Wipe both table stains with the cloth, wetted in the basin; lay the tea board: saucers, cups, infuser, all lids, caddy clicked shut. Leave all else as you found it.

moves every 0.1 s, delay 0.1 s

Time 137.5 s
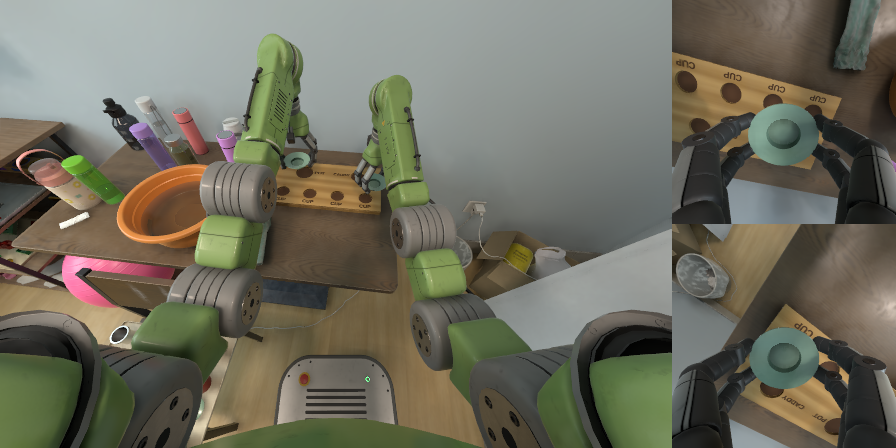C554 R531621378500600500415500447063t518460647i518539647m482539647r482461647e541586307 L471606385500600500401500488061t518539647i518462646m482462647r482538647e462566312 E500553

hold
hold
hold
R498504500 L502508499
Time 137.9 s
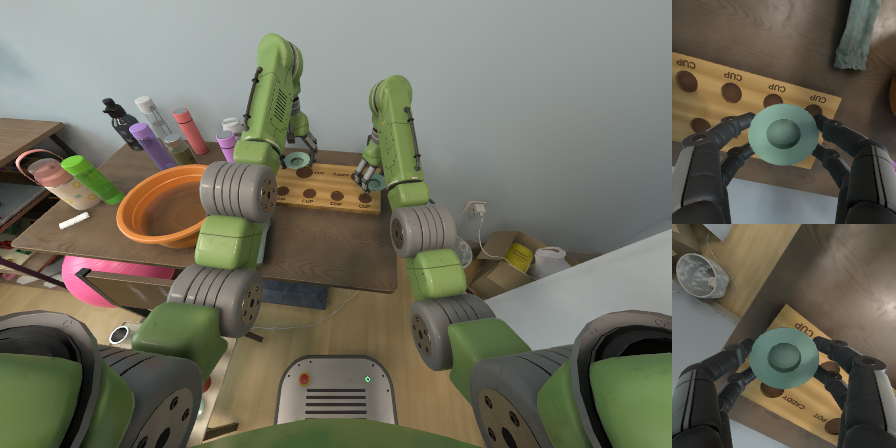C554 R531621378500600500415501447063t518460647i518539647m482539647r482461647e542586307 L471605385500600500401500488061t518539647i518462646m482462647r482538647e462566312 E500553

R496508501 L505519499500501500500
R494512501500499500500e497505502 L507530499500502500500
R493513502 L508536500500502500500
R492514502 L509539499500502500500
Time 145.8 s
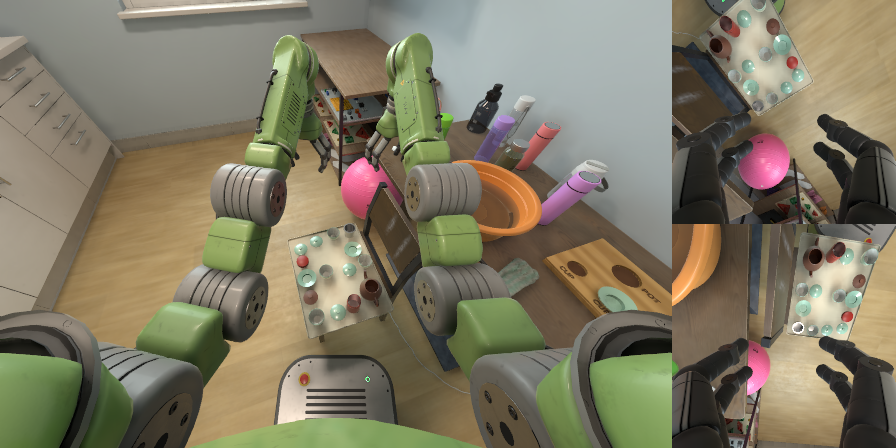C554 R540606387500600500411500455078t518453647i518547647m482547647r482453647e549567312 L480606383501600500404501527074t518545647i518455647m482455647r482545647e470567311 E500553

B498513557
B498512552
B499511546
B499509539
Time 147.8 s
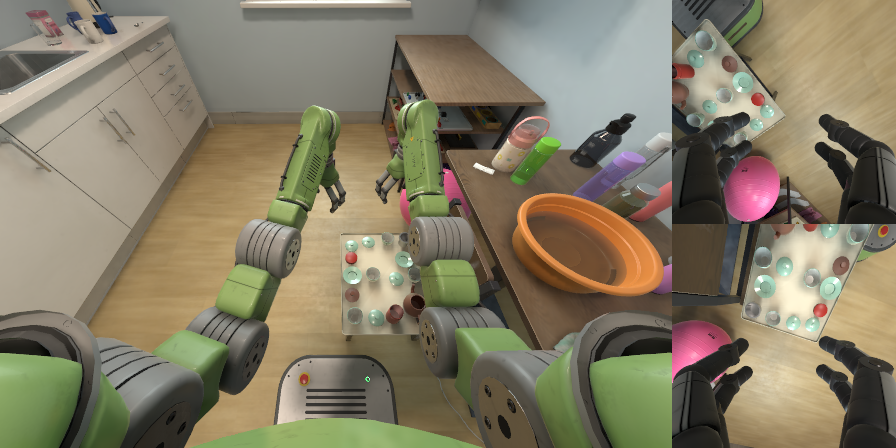C554 R551636378500600500407500464078t518453647i518547647m482547647r482453647e551591304 L492636370500600500423500564077t518546647i518454647m482453647r482546647e470590299 E500553

R518547485500505499500 L518546479500518500500
R517546485500505499500e503520492 L518546479500517499500e504526483
R517546486500505500500e507529485 L518547479500517499500e501512491
R518546486501505500500 L518546479500518500500
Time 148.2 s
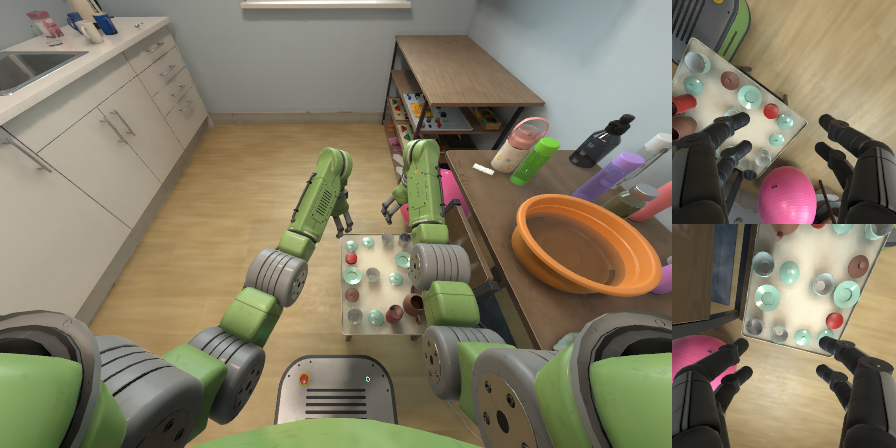C554 R560660372500600500404500472078t518453647i518547647m482547647r482453647e555609296 L502660361500600500446500584077t518546647i518454647m482453647r482546647e473605289 E500553

R517547485500504500500 L517546478501518500500
R517545486501504500500e503511493 L518545479501518499500e504532486
R517547485501505500500 L518547479500518499500
R517546486501505500500 L517546480500517500500
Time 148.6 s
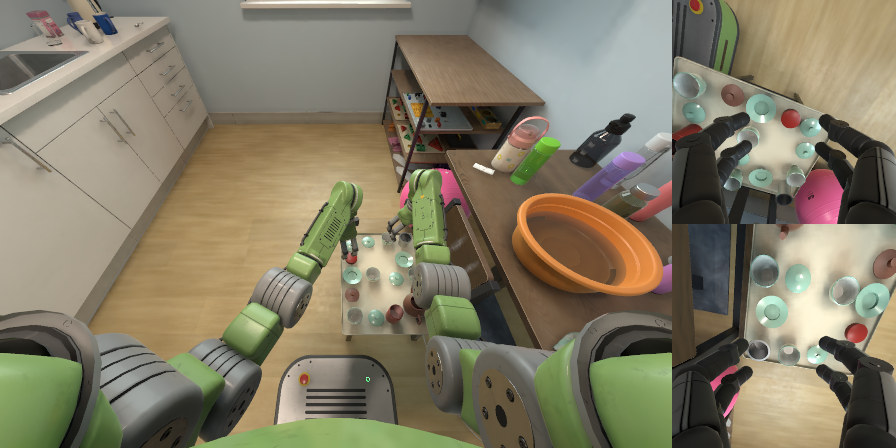C554 R568680366500600500402500479078t518453647i518547647m482547647r482453647e558618290 L510680352500600500471500596077t518546647i518454647m482453647r482546647e475616283 E500553

R516546487500504499500 L517545480500517500500
R514545489 L516545481500517499500
R511542491501501500500 L513542484501515499500
R506535494 L508536489501511499500
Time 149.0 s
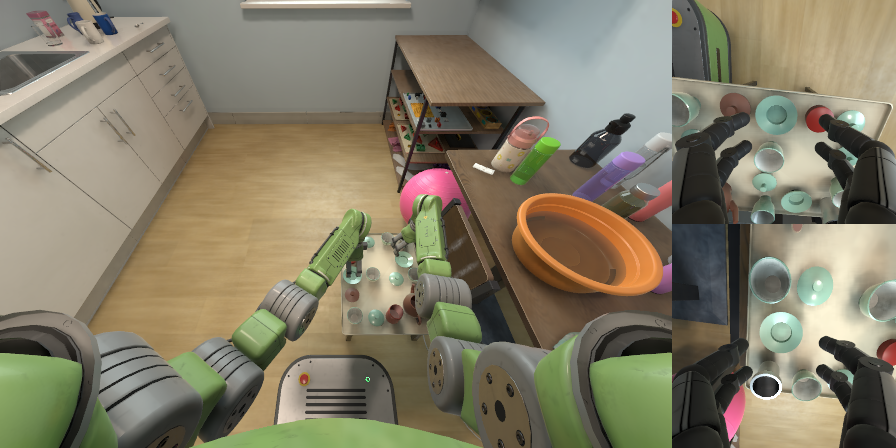C554 R574698362500600499402500483078t518453647i518547647m482547647r482453647e559623287 L516698345500600500493500600077t518546647i518454647m482453647r482546647e477621280 E500553

R502526497 L504527494500507499500
R501513498 L501513498
L500504498501501500500
hold
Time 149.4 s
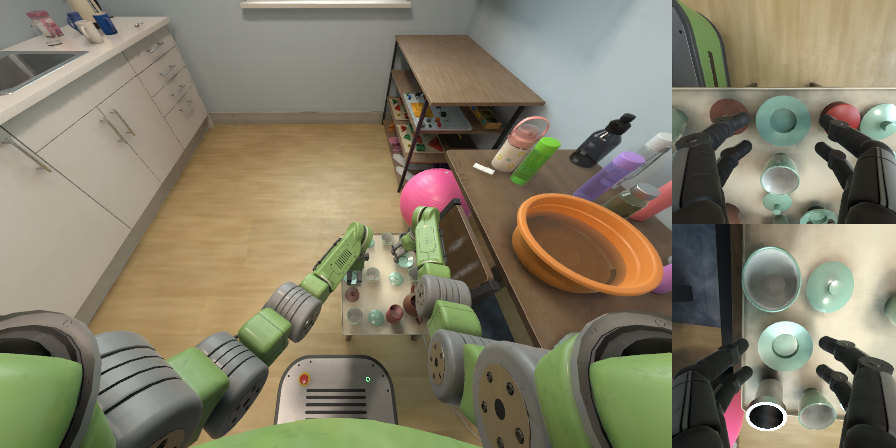C554 R575708361500600500401500483078t518453647i518547647m482547647r482453647e561625287 L518708343500600500502500600077t518546647i518454647m482453647r482546647e478624280 E500553

R499498499
hold
L499499500
R499499501 L499499501
R498499501 L498499501
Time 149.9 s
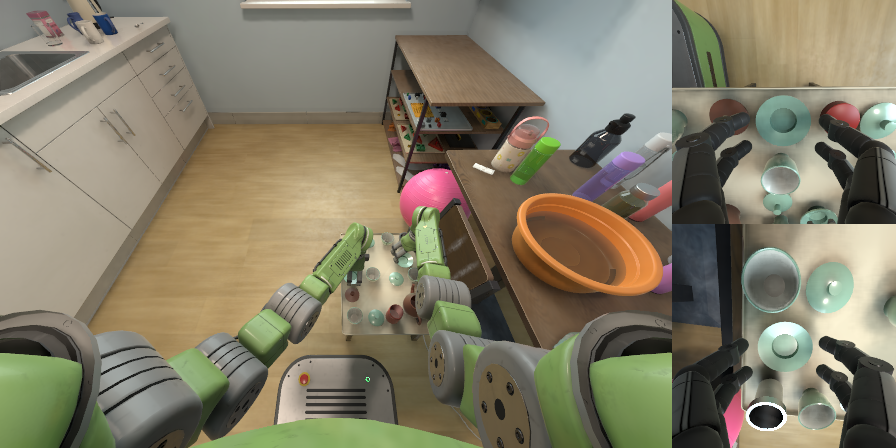C554 R575708361500600500401500483078t518453647i518547647m482547647r482453647e561626287 L518708343500600500502500600077t518546647i518454647m482453647r482546647e478624280 E500553

hold
hold
hold
R499508499 L499508499t500498500i500502500m500502500r500499500
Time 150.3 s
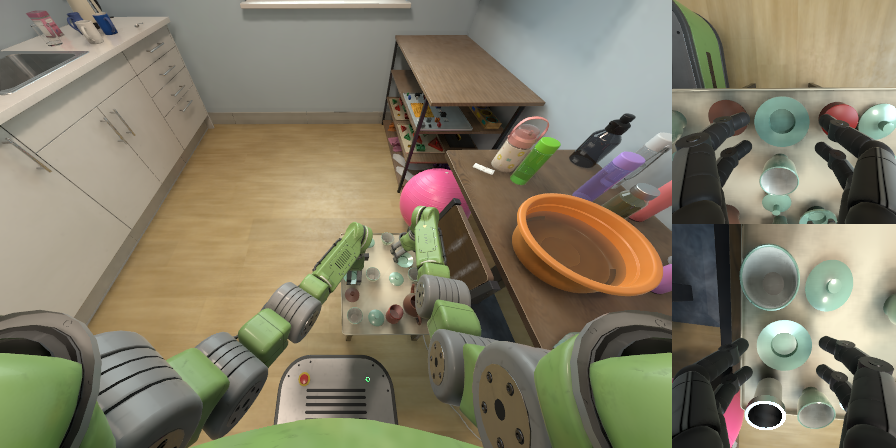C554 R575708361500600500401500483078t518453647i518547647m482547647r482453647e560625288 L518708343500600500502500600077t518546647i518454647m482453647r482546647e478624280 E500553

R499517498 L499518498499500499500
R499519499 L500521498
R499516500 L500517499t500499500i500502500r500498500
R499509499 L500509499501500500500i500501500r500499500
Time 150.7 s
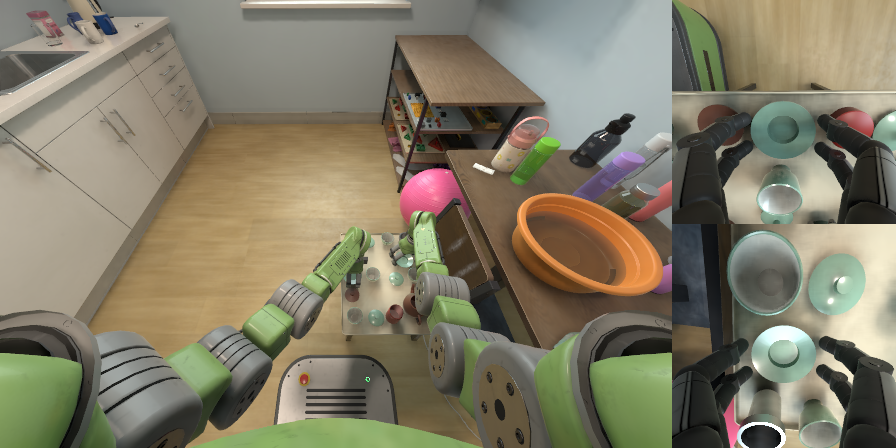C554 R574716361500600500401500483078t518453647i518547647m482547647r482453647e561625290 L518716343500600499502501600073t518545647i518455647m482455647r482545647e480624282 E500553

R499502499
L499499499
Rt500502500i500497500m500497500r500503500 Lt500497500i500503500m500502500r500498500
Rt500504500i500495500m500495500r500505500 Lt500495500i500505500m500505500r500495500
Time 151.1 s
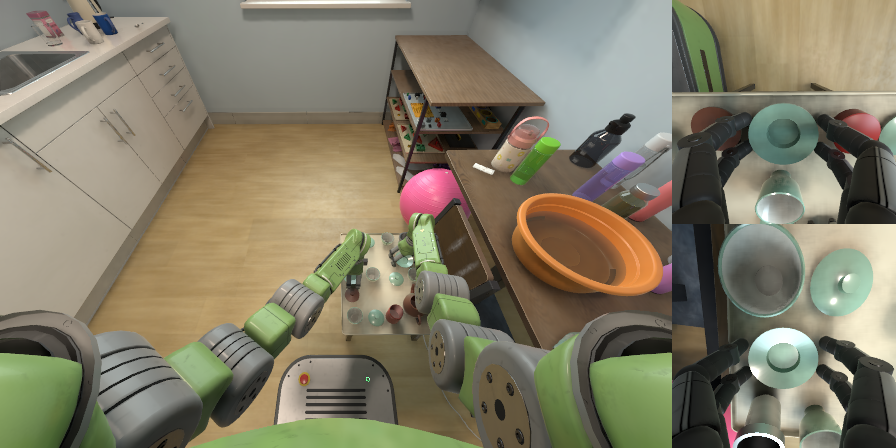C554 R574717361500600500401500483077t518453647i518547647m482546647r482454647e561626290 L518717343500600500502500600072t518544647i518456647m482455647r482545647e480625282 E500553

Rt500504500i500495500r500505500 Lt500495500i500505500
Rt500504500i500495500m500495500r500505500 Lm500505500r500495500
Rt500504500i500495500m500495500r500504500 Li500502500m500502500r500498500
Rt500501500i500498500m500498500r500502500 Lt500499500i500502500
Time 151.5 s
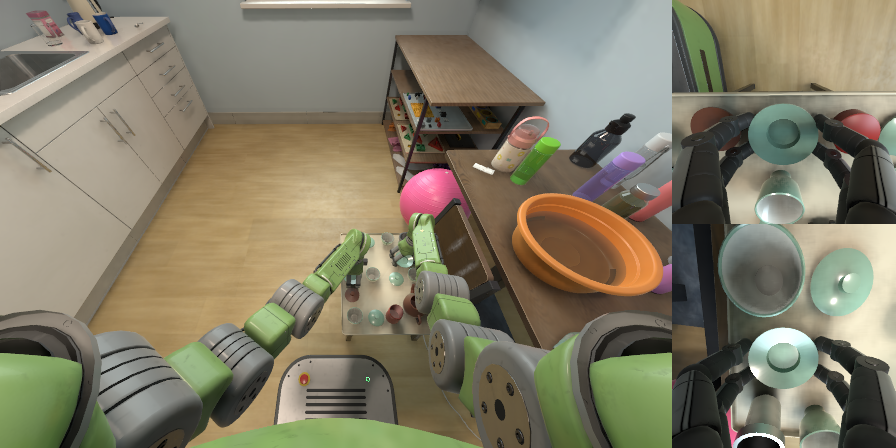C554 R574717361500600500401500483066t518459647i518541647m482540647r482460647e561626290 L518717343500600500502500600063t518539647i518460647m482460647r482539647e480625282 E500553

Rt500501500i500498500m500498500r500502500 Lt500498500i500503500m500501500r500499500
Rt500502500
Rt500501500i500498500m500498500r500502500
hold
Rt500501500i500498500m500498500r500502500
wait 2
R500489499 L499488499
R500477499 L499476500
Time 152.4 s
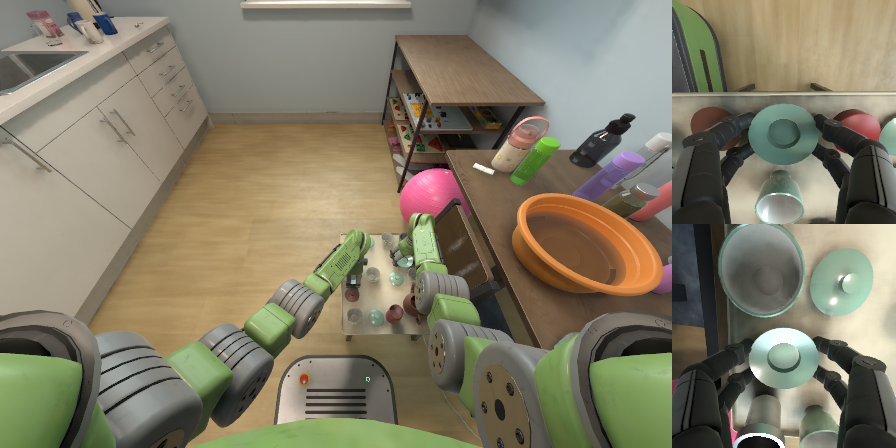C554 R574715361500600500401500483063t518460647i518539647m482539647r482461647e561626289 L518715342500600500502500600062t518539647i518461647m482461647r482539647e479625281 E500553

R499465500 L497464502500499500500
R497457501 L494455505500498500500
R493452504499499499500 L489450511500497500500
R488450506 L485450516499495500500
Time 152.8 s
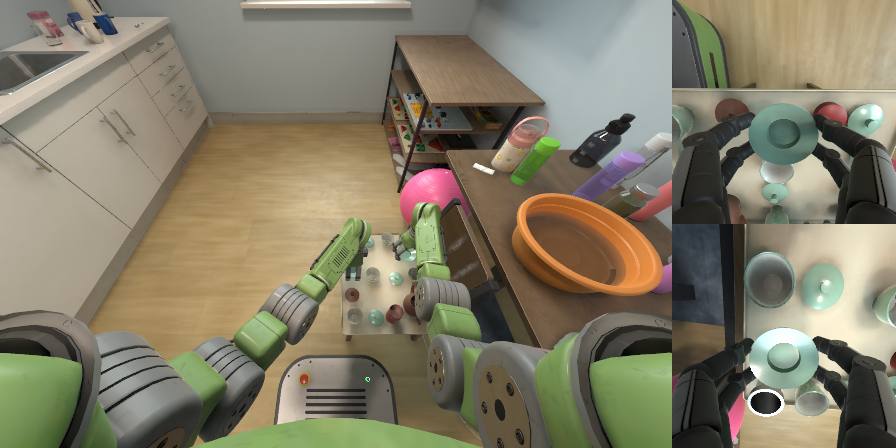C554 R573698362500600500402500483063t518460647i518539647m482539647r482461647e559624287 L515697345501600501499499600062t518539647i518461647m482461647r482539647e476622279 E500553

R484450508499498500500 L483451520499494500500
R483450509500496500500 L481452521499495501500
R482450510500495500500 L480451522500495501500
R481450511499495500500 L480451522500494500500
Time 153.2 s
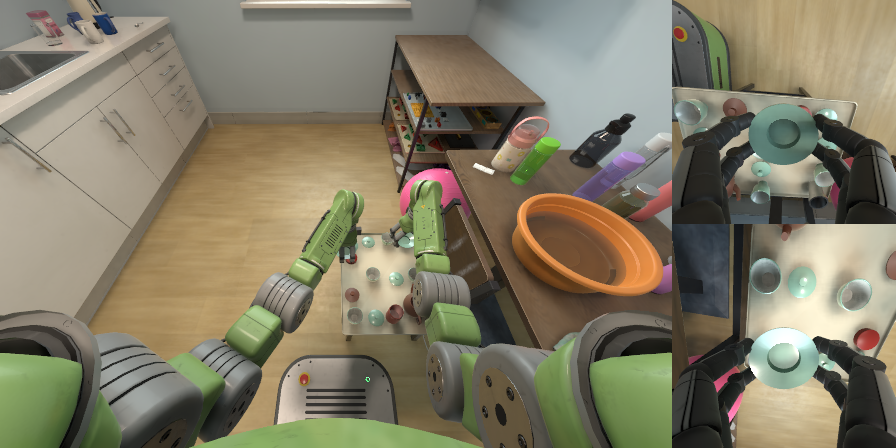C554 R566677366501600501402501478063t518460647i518539647m482539647r482461647e557618289 L508676354501600500491500600062t518539647i518461647m482461647r482539647e474615284 E500553

R480451511499495500500 L480451522500494500500
R480451510500496500500 L480452522500495501500
R481451510500496500500 L480452522500495501500
R481451510499496501500e496483509 L481453521499495500500e496465521
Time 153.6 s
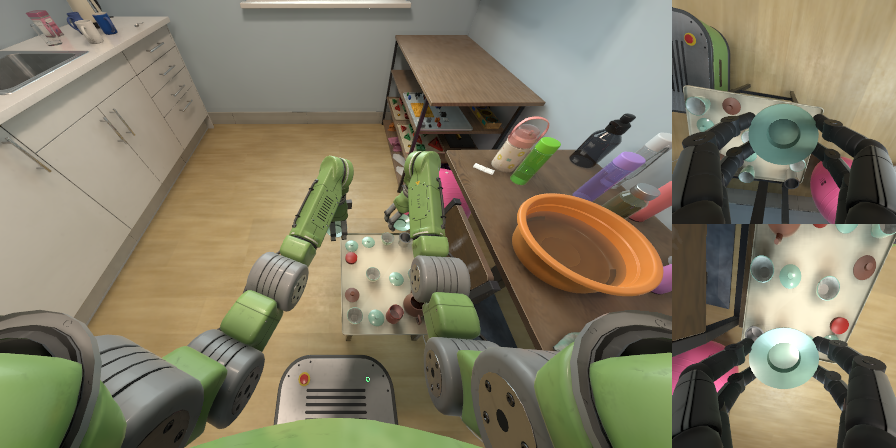C554 R558656371501600500404501471063t518460647i518539647m482539647r482461647e554607294 L499655364500600500483500598062t518539647i518461647m482461647r482539647e472603292 E500553

R481451510499495501500 L481452521500494500500
R481452511499495500500 L480452522500494500500
R481451510500496500500 L480452521500495500500
R481451510500496500500 L480452521500495501500
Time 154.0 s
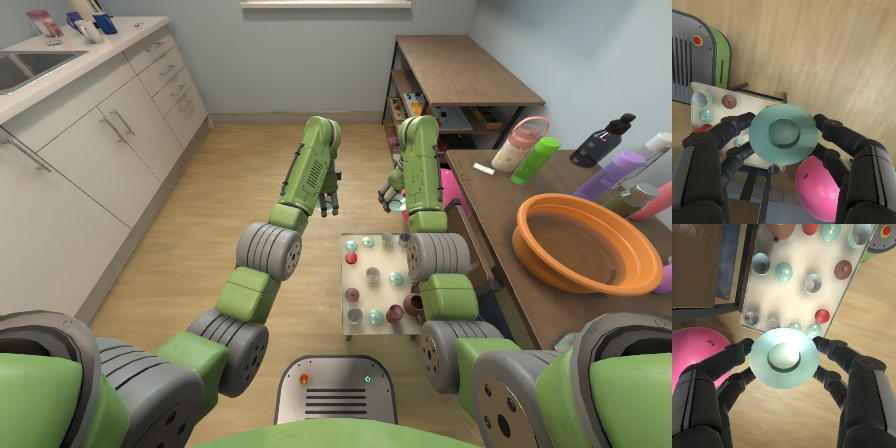C554 R550635375500600500406500465063t518460647i518539647m482539647r482461647e551595301 L491635374501600500474500597062t518539647i518461647m482461647r482539647e470588301 E500553

R481452509500496500500 L480453521500495501500
R483455509500496500500 L482455519500495500500
R486464507500497500500 L485463515501496500500e495474518
R490473504500498500500e497485505 L489473511501497500500e496484514
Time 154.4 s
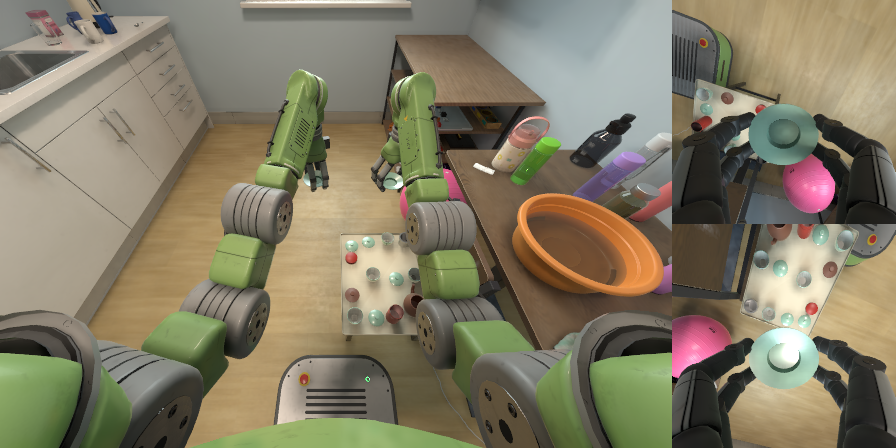C554 R543616379500600500409500460063t518460647i518539647m482539647r482461647e547579306 L483616382500600500467500595062t518539647i518461647m482461647r482539647e468573309 E500553

R494485501 L494485505e498492509
R498495500500499500500
hold
hold
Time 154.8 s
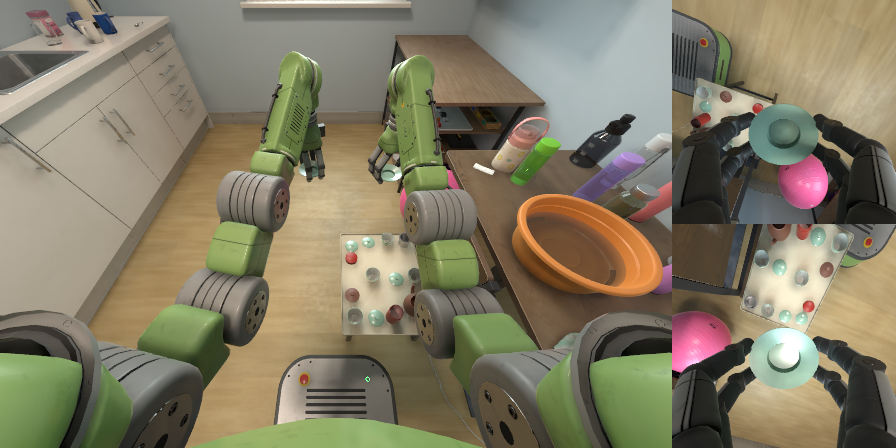C554 R541613380500600500409500458063t518460647i518539647m482539647r482461647e546577308 L482613384501600500466500594062t518539647i518461647m482461647r482539647e467571310 E500553

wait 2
R500499498
L500500497
Re500486495
R500499498 L500499498
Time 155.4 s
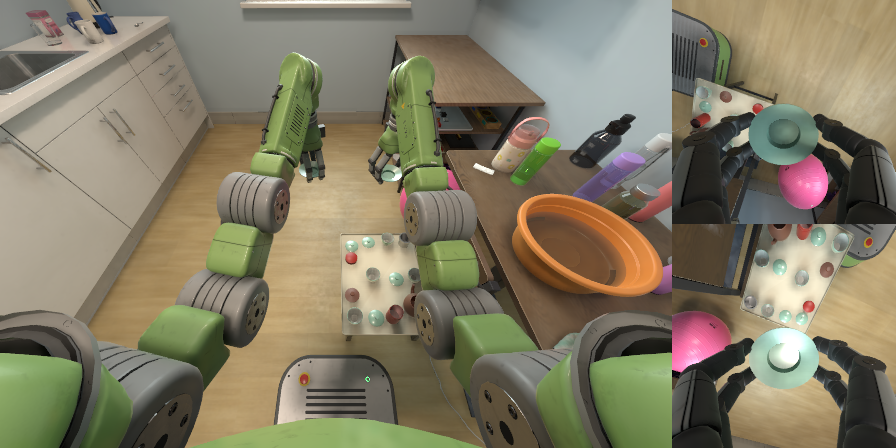C554 R541613380500600500409500458063t518460647i518539647m482539647r482461647e546577308 L482613384500600500466500594062t518539647i518461647m482461647r482539647e467571310 E500553

hold
hold
R500497498 L500497498
R500490498e500492502 L500490498e500490502
R500482498e500484502 L499482499e500482503
